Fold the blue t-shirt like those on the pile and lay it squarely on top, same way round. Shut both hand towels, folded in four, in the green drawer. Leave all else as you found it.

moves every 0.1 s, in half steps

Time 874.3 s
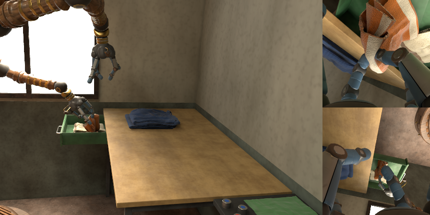C514 R424567653509599510407504538035t500473679i644500660m500527679r355500659e414472544 L380657752564575515427566483004t500505677i616500677m509482679r385500677e233582748

L479492495
L477492494499500502500
L477494494
L477496494500502503500
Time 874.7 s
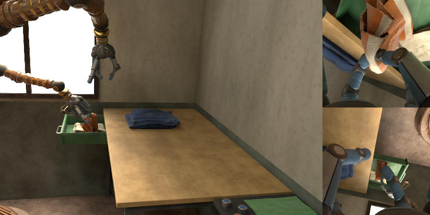C514 R424567653509599510407504538035t500473679i644500660m500527679r355500659e414472544 L376656751563576514426565482004t500505677i616500677m509482679r385500677e229582748

L476498493
L475500494499500502500
L475504494
L475506494499500502500
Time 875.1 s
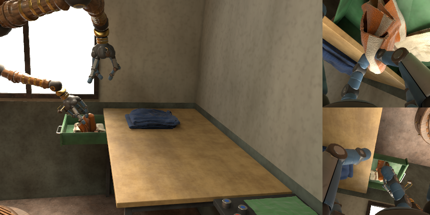C514 R424567653509599510407504538035t500473679i644500660m500527679r355500659e414472544 L371657749562577514425564483004t500505677i616500677m509482679r385500677e225582748

L473506493
L475508494499500502500
L473510493
L475510494500500503500
